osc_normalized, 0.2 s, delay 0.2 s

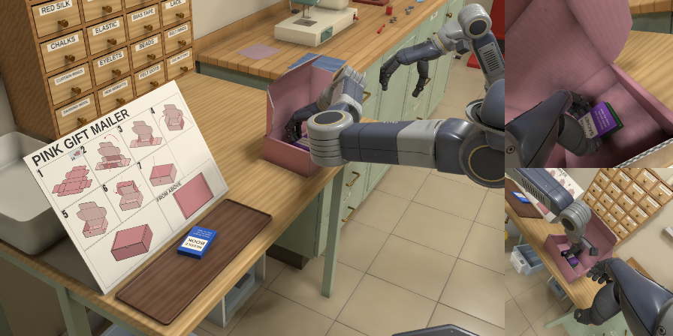R 384 -237 987, 16 6 -98, 91 37 17, 66, tips 15 6 125, 21 87 126, 4 87 125, -12 88 122, -27 90 109. L 575 -100 836, 0 0 -100, -99 11 0, 53, tips 15 -12 124, 21 -80 125, 4 -80 125, -13 -79 121, -28 -76 109. Base. Camera 25 1050 1554, 45 -71 -54, -84 -54 0

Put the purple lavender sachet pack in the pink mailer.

[0.000, 0.000, 0.000, 0.000, 0.000, 0.000, -0.38, 0.000, 0.000, 0.000, 0.000, 0.000, 0.000, 0.000, 0.000, 0.000, 0.000, 0.000, 0.000, 0.000, 0.000, 0.000, -0.001, 0.010, 0.001, 0.000, 0.000, 0.000, 0.21, 0.000, 0.000, 0.000, 0.000, 0.000, 0.000, 0.000, 0.000, 0.000, 0.000, 0.000, 0.000, 0.000, 0.000, 0.000, 0.000, 0.000, 0.000]
